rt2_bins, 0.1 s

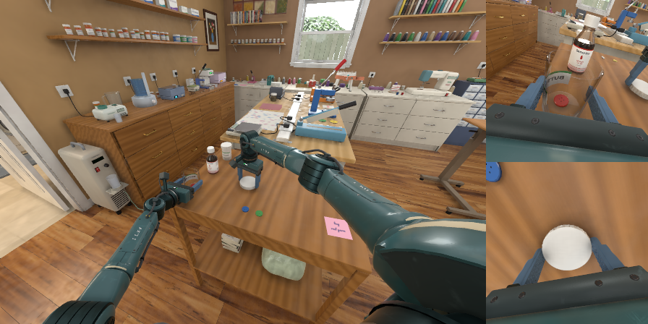R 623 -295 821, 0 1 -100, 86 51 0, 78. L 705 -63 841, 71 -67 -21, -68 -73 0, 70. Camera 110 -37 1311, 76 -34 -56, -41 -91 0

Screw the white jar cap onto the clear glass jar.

0 128 129 134 128 128 128 111 120 126 129 128 128 128 130
